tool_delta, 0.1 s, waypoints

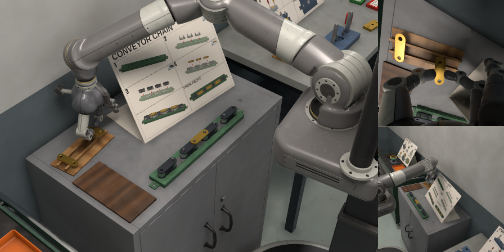R -289 1150 1256, 0 100 0, 28 0 96, 16, tips 0 -23 158, 30 105 171, 0 16 161, -30 108 170. Base. Camera 1210, 0 67 74, 100 0 0

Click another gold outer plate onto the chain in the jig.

R453473491500500477485t500511494i500492504m500484492r500492504 B500500500
